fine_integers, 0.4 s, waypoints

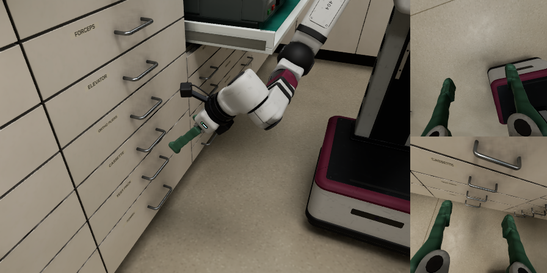R 415 -502 107, -8 -68 -73, -100 6 6, 100. L 372 212 61, 0 0 -100, 0 -100 0, 100. Camera 954 -209 556, -73 -33 -60, -41 91 -2
41489,-50228,10677,17292,-17895,6181,9964,37194,21190,6089,-31416,-1,2,10000

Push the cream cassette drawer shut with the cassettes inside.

done
